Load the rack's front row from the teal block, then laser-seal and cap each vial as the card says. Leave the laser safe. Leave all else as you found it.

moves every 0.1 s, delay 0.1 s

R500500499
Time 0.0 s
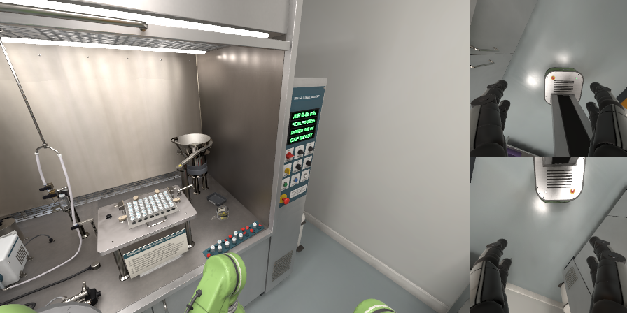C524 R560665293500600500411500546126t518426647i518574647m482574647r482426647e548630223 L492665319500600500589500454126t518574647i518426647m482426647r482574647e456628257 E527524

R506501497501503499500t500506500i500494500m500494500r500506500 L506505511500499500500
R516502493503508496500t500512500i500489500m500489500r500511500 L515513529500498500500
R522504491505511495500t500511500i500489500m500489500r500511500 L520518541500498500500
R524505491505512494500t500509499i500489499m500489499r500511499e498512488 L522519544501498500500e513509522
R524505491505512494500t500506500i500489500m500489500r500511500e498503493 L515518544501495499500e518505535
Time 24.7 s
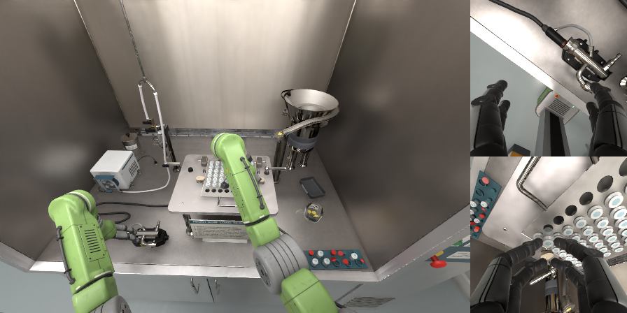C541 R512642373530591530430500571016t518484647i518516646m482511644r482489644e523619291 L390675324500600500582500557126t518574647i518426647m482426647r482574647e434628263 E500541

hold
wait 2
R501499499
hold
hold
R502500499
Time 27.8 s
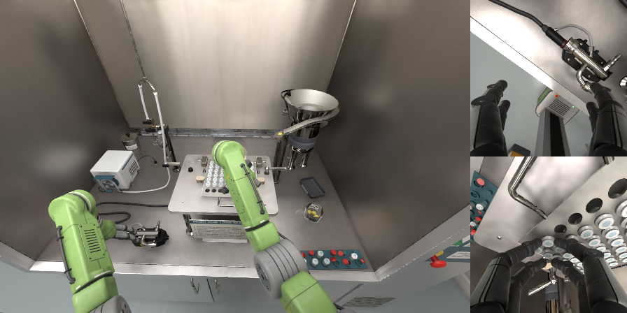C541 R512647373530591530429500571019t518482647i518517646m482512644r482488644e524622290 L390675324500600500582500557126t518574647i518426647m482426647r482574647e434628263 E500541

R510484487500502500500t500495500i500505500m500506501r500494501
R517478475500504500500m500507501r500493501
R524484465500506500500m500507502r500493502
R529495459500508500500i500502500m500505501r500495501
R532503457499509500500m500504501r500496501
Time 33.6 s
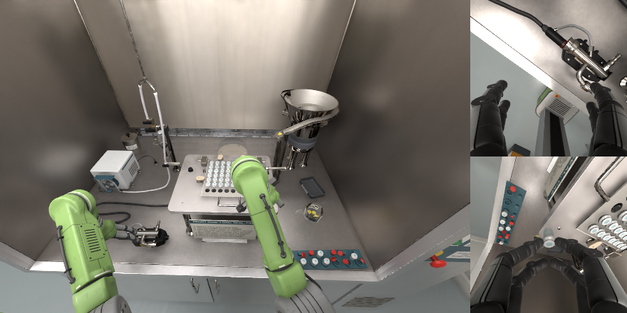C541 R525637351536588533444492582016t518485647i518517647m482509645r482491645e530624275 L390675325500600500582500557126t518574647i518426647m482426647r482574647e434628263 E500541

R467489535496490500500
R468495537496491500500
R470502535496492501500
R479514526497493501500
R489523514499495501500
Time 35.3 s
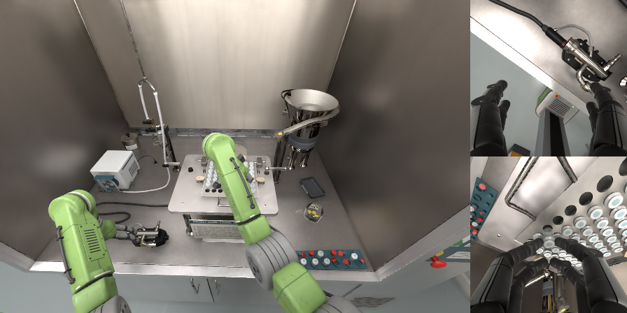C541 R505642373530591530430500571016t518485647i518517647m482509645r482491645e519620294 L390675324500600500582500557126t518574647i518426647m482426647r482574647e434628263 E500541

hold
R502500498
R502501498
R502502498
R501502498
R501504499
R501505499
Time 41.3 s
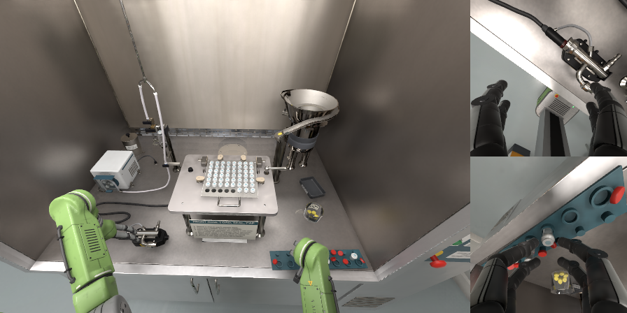C541 R567698325526590534420500560029t518478646i518522647m482522646r482478646e546653227 L390675325500600500582500557126t518574647i518426647m482426647r482574647e433628263 E500541

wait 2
Rt500505500i500494499m500495500r500505500
Rt500511500i500489499m500489500r500510500
Rt500502500i500496499m500497500r500503500
Rt500503499i500494499m500495499r500505499
Rt500504498i500493498m500495498r500505498
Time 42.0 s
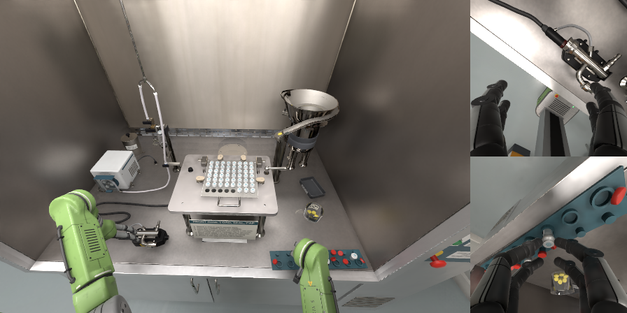C541 R567698325526590534420500560018t518483647i518517646m482516646r482484646e546653227 L390675325500600500582500557126t518574647i518426647m482426647r482574647e433628263 E500541

hold
hold
hold
R500497499
R500492499
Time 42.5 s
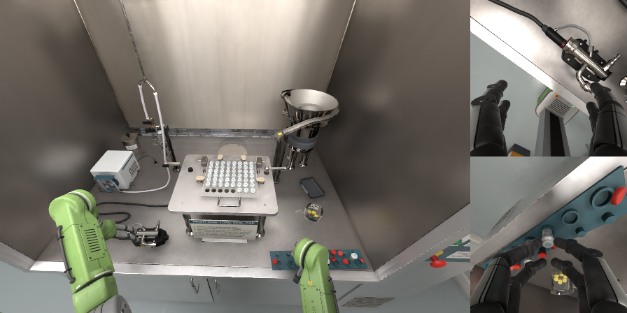C541 R567697325526590534420500560016t518483646i518515646m482511645r482489644e546653227 L390675325500600500582500557126t518574647i518426647m482426647r482574647e433628263 E500541

R499480500
R497463501
R490454503500501500500
R480455507
R473457510499502501500
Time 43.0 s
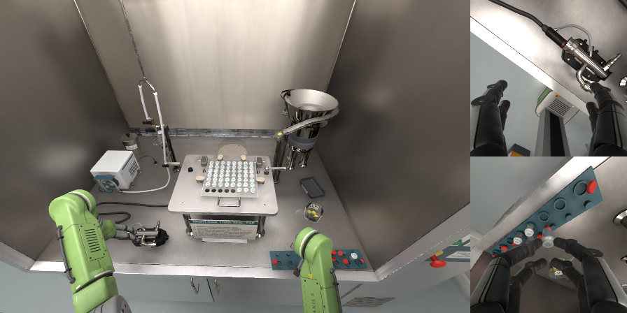C541 R562679327526590535421500561016t518483646i518515646m482511645r482489644e547652234 L390675325500600500582500557126t518574647i518426647m482426647r482574647e433628264 E500541

R471458512499502501500
R470459512500502500500
R470459511500502500500
R470459511499502500500
R469460513499502501500
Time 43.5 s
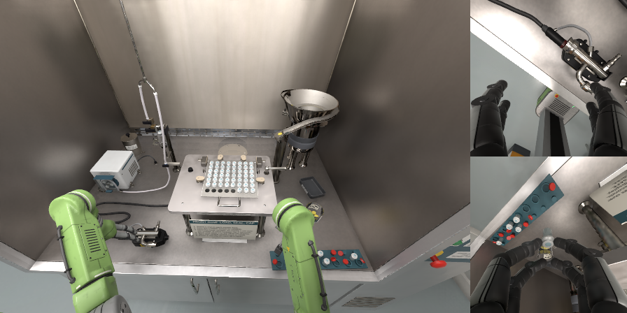C541 R546656333528590533423500564016t518483646i518515646m482511645r482489644e544644252 L390675325500600500582500557126t518574647i518426647m482426647r482574647e434628263 E500541

R468462516500502501500
R467465518500502500500
R466469521500502500500
R465473525501502501500
R464478528
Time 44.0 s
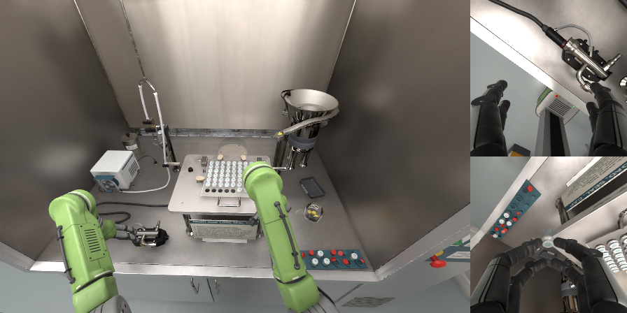C541 R527639345529591531426501567016t518483646i518515646m482511645r482489644e535625267 L390675325500600500582500557126t518574647i518426647m482426647r482574647e434628263 E500541

R464483531501501501500
R464488534501502501500
R464492536
R465496536501501501500
R467500536501501501500
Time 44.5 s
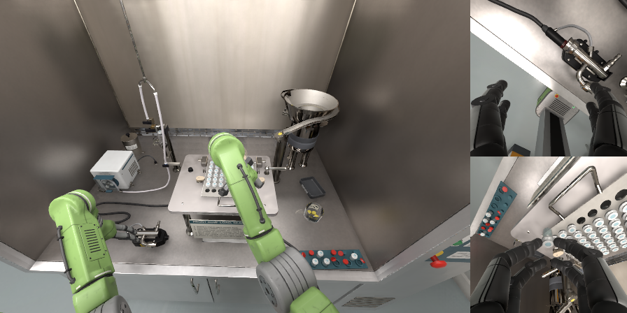C541 R507633364530591529429501570016t518483646i518515646m482511645r482489644e521615287 L390675325500600500582500557126t518574647i518426647m482426647r482574647e434628263 E500541

R473509529
R483521518502500501500
R493522509
R499514503
R502506499
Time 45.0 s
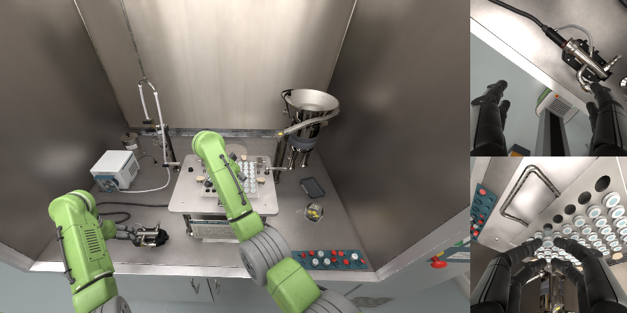C541 R499641373531591529430501571016t518483646i518515646m482511645r482489644e516617295 L390675324500600500582500557126t518574647i518426647m482426647r482574647e434628262 E500541

hold
R501500499
Re503480495
Re503480495
hold
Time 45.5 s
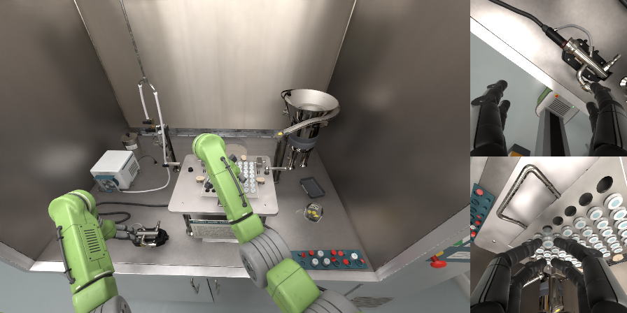C541 R499642373530590530429500571016t518483646i518515646m482511645r482489644e516619294 L390675324500600500582499557126t518574647i518426647m482426647r482574647e434628263 E500541

hold
Re503480495
Re503480495
Re503480495
Re503480495
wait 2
R502500499
R502501499
R502502499
R501502499
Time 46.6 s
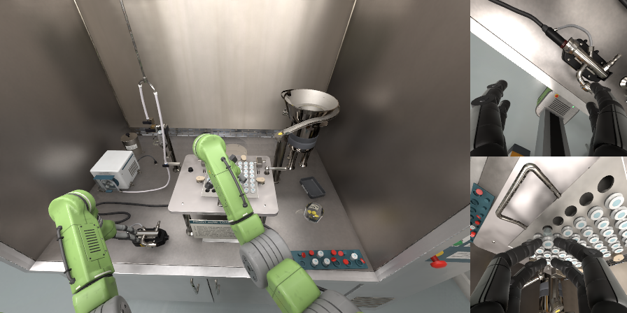C541 R499642373530590530429500571016t518483646i518515646m482511645r482489644e516619294 L390675324500600500582500557126t518574647i518426647m482426647r482574647e434628263 E500541

R501504499
R501505498
R501503498t500503500i500493498
hold
hold
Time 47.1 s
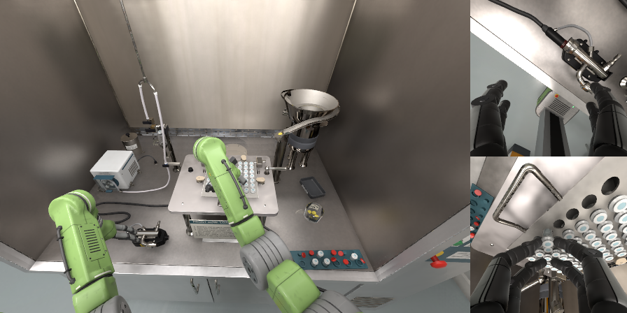C541 R499644373530590530429500571016t518483647i518515646m482511645r482489644e516621294 L390675324500600500582500557126t518574647i518426647m482426647r482574647e434628263 E500541

hold
hold
hold
R502499499
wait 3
R501504498t500505498i500495498
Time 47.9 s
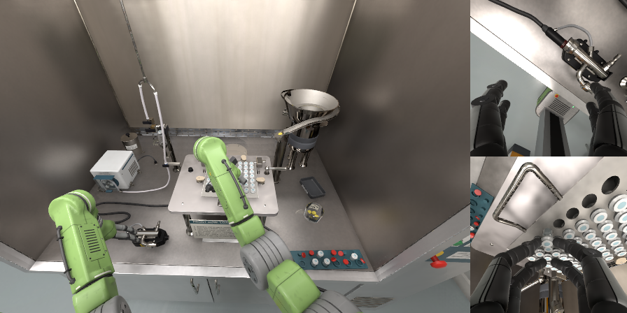C541 R499644373530590530429500571016t518482647i518514646m482511645r482489644e516621294 L390675324500600500582500557126t518574647i518426647m482426647r482574647e434628263 E500541

R501509498
R501508498
R501505499
hold
hold
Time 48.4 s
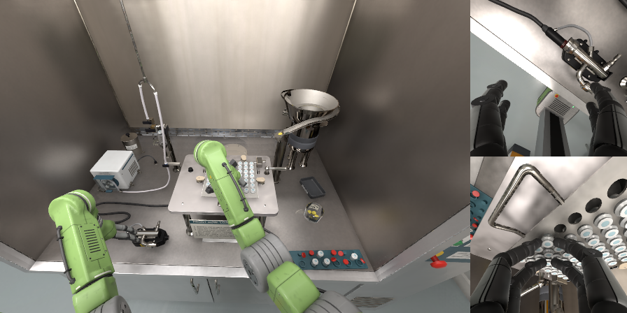C541 R499648373530590530429500571016t518483647i518515646m482511645r482489644e516623293 L390675324500600500582500557126t518574647i518426647m482426647r482574647e434628263 E500541

R502500499t500503499i500496499
R502501499t500501500i500499500
R502500499t500499500i500501500m500501500r500499500
R501499499t500498500i500501500m500502500r500498500
R501497499t500497500i500502500m500503500r500497500
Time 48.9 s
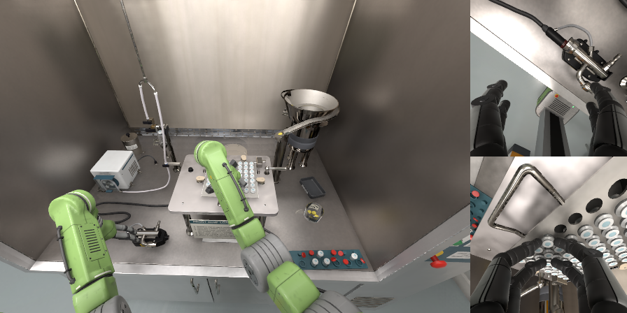C541 R499648373530590530429500571018t518482647i518516647m482511645r482489644e517623294 L390675325500600500582499557126t518574647i518426647m482426647r482574647e434628263 E500541

R504492498t500497500i500502500m500503500r500497500
R515483495500499500500t500496500i500505500m500507501r500494501
R528476492500498500500i500505500m500508501r500493501
R540482489500497500500r500493502
R548492487500497500500m500505501
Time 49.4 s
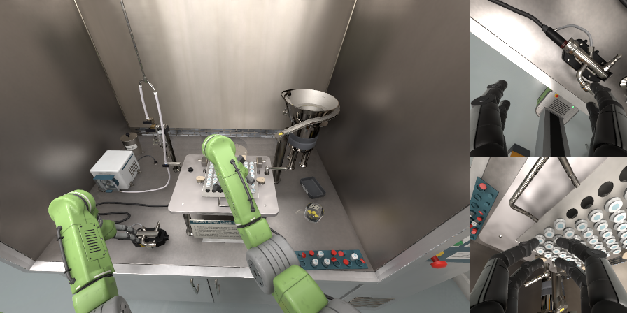C541 R510640370529590532427499569028t518477647i518521647m482519646r482481645e522622291 L390675324501600500582499557126t518574647i518426647m482426647r482574647e434628263 E500541

R552497486499497500500r500497501
R552498487499497499500m500502501
R551500488500496499500e526505483 Le500501501
R550503488500496499500r500499500
R549509488500496500500
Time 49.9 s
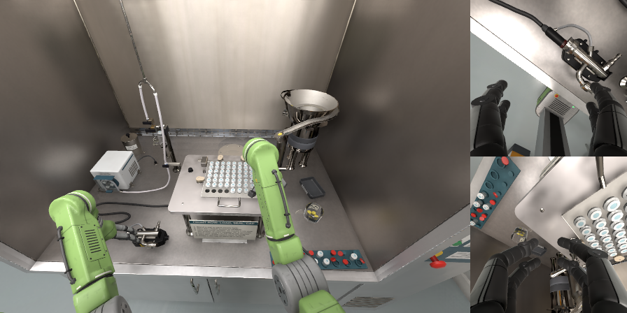C541 R537641364527590534422499563029t518477647i518522647m482522647r482478646e537628281 L390676324501600500582499557126t518574647i518426647m482426647r482574647e434629263 E500541

R547517489499495500500
R543526492499494499500
R536534494500494499500
R526541497500494500500
R517546500500493500500
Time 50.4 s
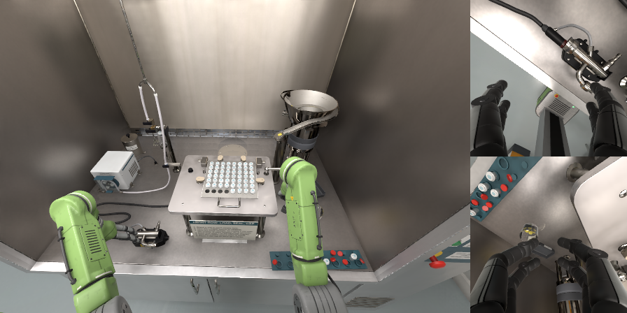C541 R557657360522591536416500554029t518477647i518522647m482522647r482478646e546640272 L390676325500600500582500557126t518574647i518426647m482426647r482574647e433629263 E500541

R509549502501494499500
R504550503501494499500
R501549503500494500500
R500548503500495500500
R499544502501497500500
